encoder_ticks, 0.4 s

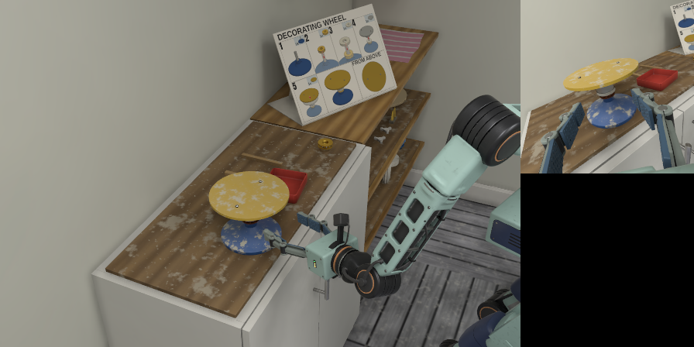R joints -87 62 -15 99 -85 67 159, 431 433 118, 98 -12 -17, -12 -99 1, 84. Torso joints 362. Camera -348 1213 1018, 61 -55 -56, -69 -72 -4
1061,2753,1876,3175,1081,2810,3853,84,362

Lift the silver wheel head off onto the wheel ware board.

1056,2788,1869,3138,1083,2835,3855,84,362
